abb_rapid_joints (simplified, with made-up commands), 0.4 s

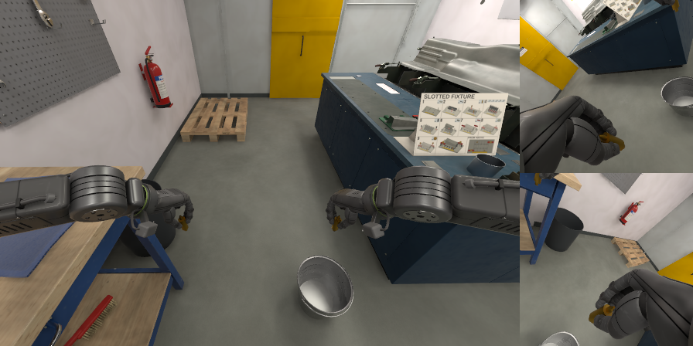R joints 121 69 -124 137 69 -51 45, 422 -185 938, 0 0 -100, 87 50 0, 7, tips 12 29 104, 21 47 105, 4 50 105, -8 36 47, -19 35 43. L joints 117 70 -119 136 69 -52 44, 425 187 936, 0 0 -100, -86 51 0, 8, tips 12 -28 105, 19 -48 105, 5 -49 106, -8 -36 47, -18 -35 43. Torso joints 651. Base. Head 0 40. Camera 138 1 1331, 76 0 -65, 0 -100 0
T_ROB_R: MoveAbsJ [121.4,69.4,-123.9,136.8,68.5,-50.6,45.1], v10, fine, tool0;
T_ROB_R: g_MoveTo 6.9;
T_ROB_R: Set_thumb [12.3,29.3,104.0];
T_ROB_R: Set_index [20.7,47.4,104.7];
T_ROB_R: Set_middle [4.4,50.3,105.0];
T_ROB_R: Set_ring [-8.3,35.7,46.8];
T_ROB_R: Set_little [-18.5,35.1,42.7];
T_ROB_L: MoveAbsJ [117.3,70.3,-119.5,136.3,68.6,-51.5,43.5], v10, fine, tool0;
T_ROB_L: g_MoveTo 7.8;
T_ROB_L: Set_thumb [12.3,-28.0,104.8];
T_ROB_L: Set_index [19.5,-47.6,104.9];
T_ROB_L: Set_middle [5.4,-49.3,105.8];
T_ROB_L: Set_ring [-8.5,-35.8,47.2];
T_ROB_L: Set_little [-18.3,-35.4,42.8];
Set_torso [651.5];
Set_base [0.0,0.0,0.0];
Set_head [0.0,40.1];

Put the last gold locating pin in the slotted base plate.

T_ROB_R: MoveAbsJ [121.5,69.6,-123.9,136.9,68.6,-50.6,44.9], v80, fine, tool0;
T_ROB_R: g_MoveTo 0.0;
T_ROB_R: Set_thumb [14.1,46.0,97.5];
T_ROB_R: Set_index [18.0,39.5,101.4];
T_ROB_R: Set_middle [4.4,40.2,100.0];
T_ROB_R: Set_ring [-8.4,34.9,47.4];
T_ROB_R: Set_little [-18.2,35.1,42.6];
T_ROB_L: MoveAbsJ [117.3,70.2,-119.4,136.4,68.6,-51.6,43.7], v80, fine, tool0;
T_ROB_L: g_MoveTo 0.0;
T_ROB_L: Set_thumb [13.3,-47.1,97.8];
T_ROB_L: Set_index [17.9,-39.4,101.7];
T_ROB_L: Set_middle [4.7,-38.2,100.1];
T_ROB_L: Set_ring [-8.9,-35.3,46.7];
T_ROB_L: Set_little [-18.0,-35.5,42.9];
Set_base [1.3,-25.8,0.0];
Set_head [0.1,40.1];
